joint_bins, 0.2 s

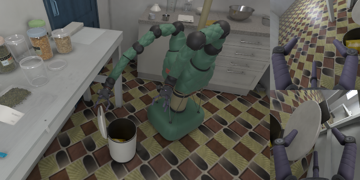R joints 14 87 22 26 92 40 -47, 809 -64 560, 70 63 -33, 30 16 94, 99. L joints 3 28 57 102 -146 80 -16, 486 239 664, 75 47 -47, 51 -86 -5, 102. Torso joints 70. Camera 1047 806 1485, -41 -64 -65, -86 52 2

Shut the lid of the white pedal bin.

125 111 155 137 146 132 78 213 128 129 128 127 128 128 128 255 129
